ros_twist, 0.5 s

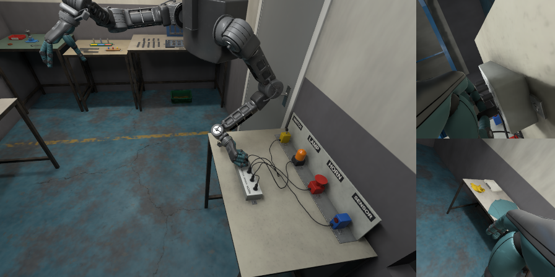R 655 -46 1366, 0 0 -100, 100 0 0, 96, tips 15 -12 123, 21 106 124, 4 106 125, -13 107 122. L 94 491 920, -60 75 -28, -78 -63 1, 0, tips 17 -36 105, 18 -58 108, 6 -45 63, -10 -43 56. Base. Camera 724 917 1693, -48 -58 -66, -79 61 4

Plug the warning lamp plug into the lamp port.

right_twist: {linear: {x: 0.000, y: 0.000, z: 0.000}, angular: {x: 0.00, y: 0.00, z: 0.00}}
right_gripper: {position: 0.096}
right_thumb: {thumb_x: 0.000, thumb_y: 0.000, thumb_z: 0.000}
right_index: {index_x: 0.000, index_y: 0.000, index_z: 0.000}
right_middle: {middle_x: 0.000, middle_y: 0.000, middle_z: 0.000}
right_ring: {ring_x: 0.000, ring_y: 0.000, ring_z: 0.000}
left_twist: {linear: {x: -0.004, y: -0.001, z: -0.008}, angular: {x: 0.00, y: 0.00, z: 0.00}}
left_gripper: {position: 0.000}
left_thumb: {thumb_x: 0.000, thumb_y: 0.000, thumb_z: 0.000}
left_index: {index_x: 0.000, index_y: 0.000, index_z: 0.000}
left_middle: {middle_x: 0.000, middle_y: 0.000, middle_z: 0.000}
left_ring: {ring_x: 0.000, ring_y: 0.000, ring_z: 0.000}
cmd_vel: {linear: {x: 0.000, y: 0.000}, angular: {z: 0.000}}
